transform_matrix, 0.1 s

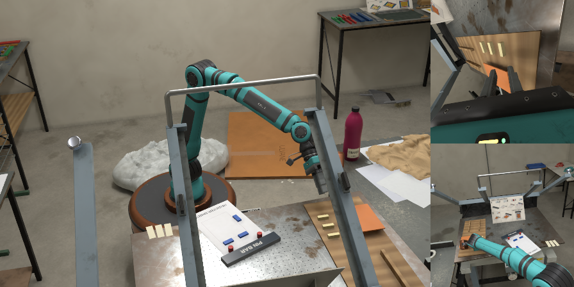R 922 -5 87, 64 -29 -71, -62 35 -71, 24. Base. Camera 1736 -1171 1090, -67 55 -49, 66 75 -6
matrix: -0.451 -0.617 0.645 0.922 -0.892 0.347 -0.291 -0.005 -0.045 -0.706 -0.707 0.087; gripper: 0.024
base: 0.000 0.000 0.000

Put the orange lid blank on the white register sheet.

matrix: -0.516 -0.490 0.703 0.966 -0.857 0.302 -0.419 0.061 -0.007 -0.818 -0.575 0.074; gripper: 0.029
